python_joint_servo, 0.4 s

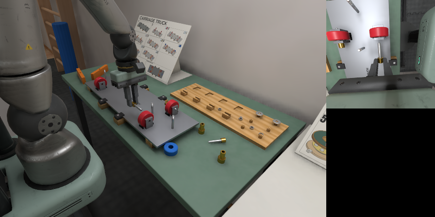R joints -12 1 6 141 -9 40 114, 321 71 55, 0 -10 -100, -100 -3 0, 14. Torso joints 476. Base. Camera 27 -465 423, 53 65 -55, 78 -62 1
arm.servo_j([-0.210, 0.017, 0.111, 2.460, -0.150, 0.700, 1.981])
arm.gripper.move(0.014)
torso.move(0.476)
base.move(0.000, 0.000, 0.000)

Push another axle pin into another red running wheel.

arm.servo_j([-0.214, 0.065, 0.113, 2.481, -0.171, 0.633, 2.014])
arm.gripper.move(0.008)
